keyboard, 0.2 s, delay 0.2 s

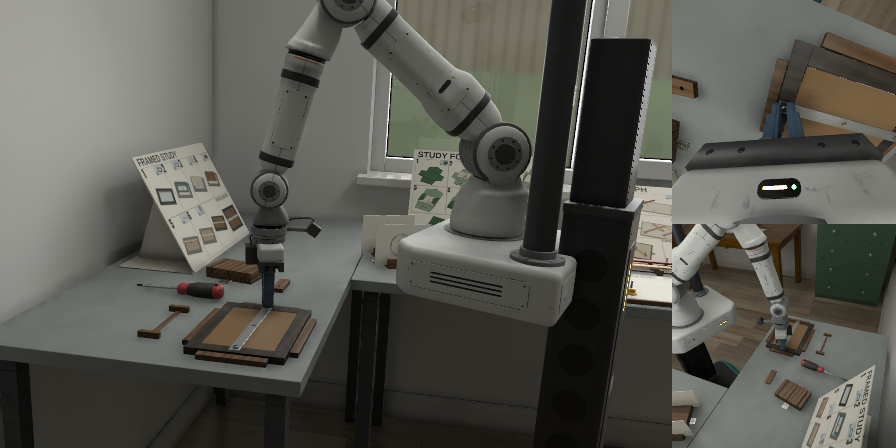R -115 420 1147, 1 100 0, 21 -1 -98, 8. Base. Camera 450, 1 22 98, 100 -5 0

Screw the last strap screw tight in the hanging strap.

> e25 x8
